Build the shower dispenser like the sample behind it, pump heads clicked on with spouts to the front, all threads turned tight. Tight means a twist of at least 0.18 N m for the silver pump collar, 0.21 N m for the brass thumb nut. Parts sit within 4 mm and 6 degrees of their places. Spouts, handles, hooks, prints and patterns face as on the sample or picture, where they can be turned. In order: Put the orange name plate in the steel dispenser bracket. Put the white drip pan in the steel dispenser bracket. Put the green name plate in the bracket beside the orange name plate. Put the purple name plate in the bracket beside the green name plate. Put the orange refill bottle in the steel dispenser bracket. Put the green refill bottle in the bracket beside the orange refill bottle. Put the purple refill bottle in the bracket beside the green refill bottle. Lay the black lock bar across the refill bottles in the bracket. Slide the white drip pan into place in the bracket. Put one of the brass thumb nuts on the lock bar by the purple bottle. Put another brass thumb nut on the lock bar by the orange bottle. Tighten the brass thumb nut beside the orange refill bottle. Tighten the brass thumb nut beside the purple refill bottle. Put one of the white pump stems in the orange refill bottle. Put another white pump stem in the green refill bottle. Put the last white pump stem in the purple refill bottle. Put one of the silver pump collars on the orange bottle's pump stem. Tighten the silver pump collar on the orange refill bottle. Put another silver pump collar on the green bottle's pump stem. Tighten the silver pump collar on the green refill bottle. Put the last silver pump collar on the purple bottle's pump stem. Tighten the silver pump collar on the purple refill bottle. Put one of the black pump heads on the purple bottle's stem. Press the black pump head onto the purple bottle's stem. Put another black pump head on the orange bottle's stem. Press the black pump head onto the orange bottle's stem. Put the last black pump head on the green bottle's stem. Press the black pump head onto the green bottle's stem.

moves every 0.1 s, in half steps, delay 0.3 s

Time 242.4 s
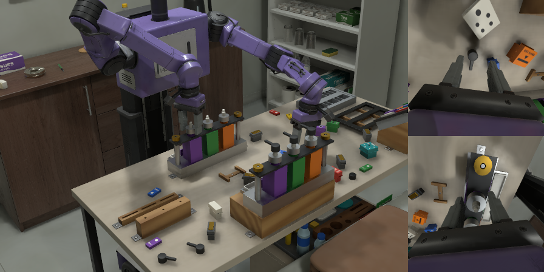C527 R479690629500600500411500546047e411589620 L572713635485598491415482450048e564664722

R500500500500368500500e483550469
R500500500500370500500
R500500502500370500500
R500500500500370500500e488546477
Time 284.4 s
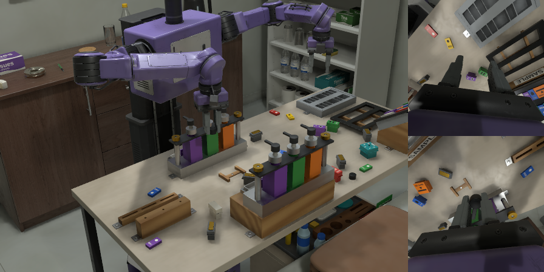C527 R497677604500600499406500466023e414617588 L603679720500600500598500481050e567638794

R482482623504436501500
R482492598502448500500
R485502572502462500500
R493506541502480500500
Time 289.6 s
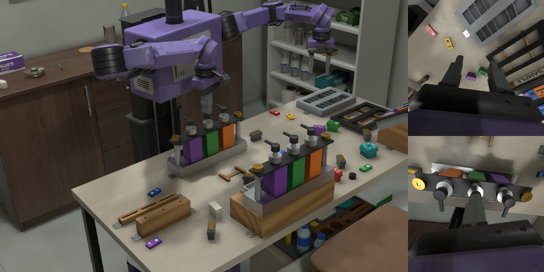C527 R493678639500600500443500418000e428612588 L603679720500600500598500481050e567638794

hold
hold
R499490482500512500540e484506497
R499480461500528500540e467504500
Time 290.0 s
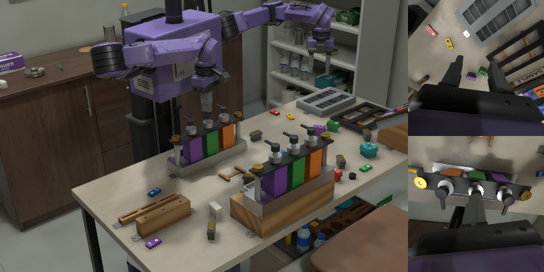C527 R493677639500600500443500418000e428611588 L603679720500600500598500481050e567638794

R497476428500554500540e445508500
R491480403500574500511
R486484386500590500500
R479488380500596500500
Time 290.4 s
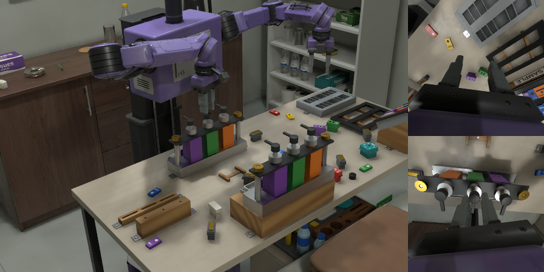C527 R493676637500600500438500422039e425612588 L603679720500600500598500481050e567637794

R471492379500600500500
R463496380498602502500
R454500382498604502500e433536512
R447502385498604502500e432540514
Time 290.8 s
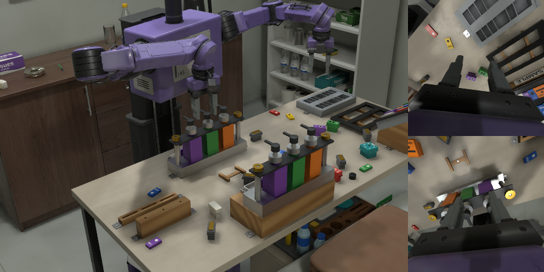C527 R491673619500600501408500460050e413614589 L603679720500600500598500481050e567637794

R438504389500604500500e436548517
R432506394500602502500e440548520
R425508399500602502500
R420512404498600502500
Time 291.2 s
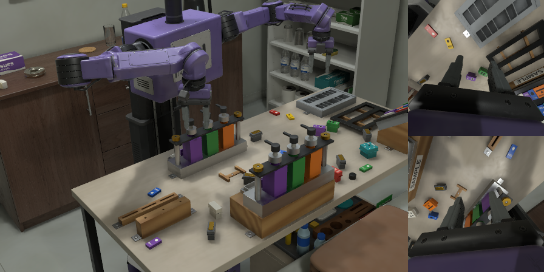C527 R484672598500600500402500521050e400620591 L603679720500600500598500481050e567637794

R416516412498596502500
R419520420500588502500
R432524439500570502500
R450524459500550502500
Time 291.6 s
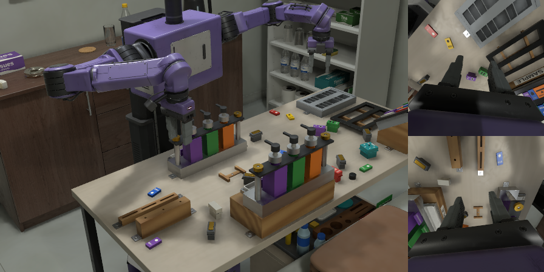C527 R472673580501600501433500574050e389629595 L603679720500600500598500481050e567638794

R473518479
R489508492498512502500
R498502498
hold
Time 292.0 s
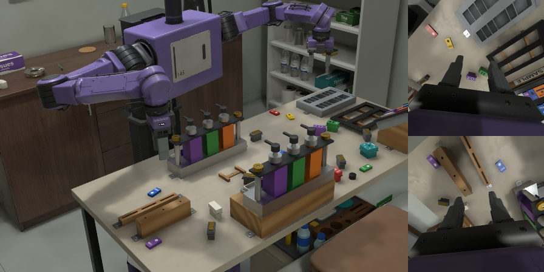C527 R459677568501600501472500596050e383638599 L603679720500600500598500481050e567638794

hold
hold
hold
hold
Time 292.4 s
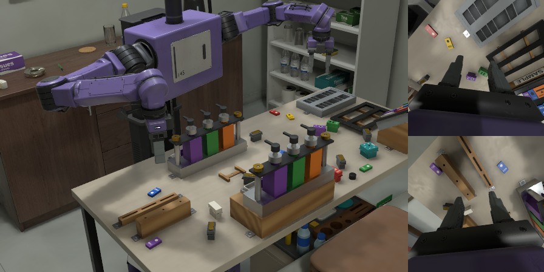C527 R458678567500600500477500597050e382639600 L603679720500600500598500481050e567638794

hold
hold
hold
hold
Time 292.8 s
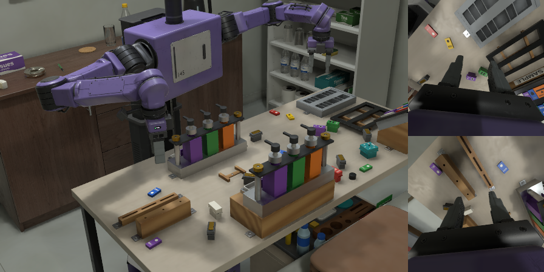C527 R458678567500600500477500597050e382639600 L603679720500600500598500481050e567638794

hold
hold
hold
hold
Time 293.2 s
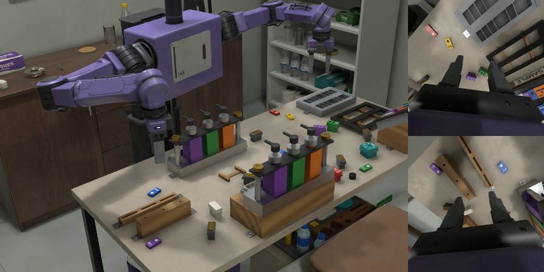C527 R458678567500600500477500597050e382639600 L603679720500600500598500481050e567638794

done
